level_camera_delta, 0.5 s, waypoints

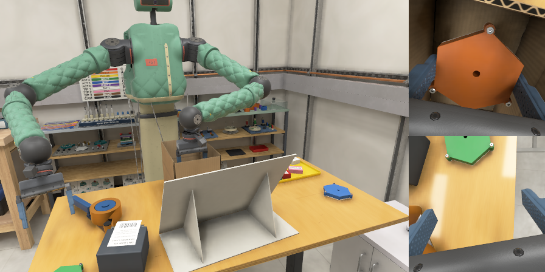R -472 445 666, 27 87 -42, -84 0 -54, 110. L -61 435 964, 0 100 1, -95 0 -31, 92. Base. Camera 570, -1 30 95, 100 3 0

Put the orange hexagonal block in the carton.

R499500500500500500500 L500607500499500500490 B500500500
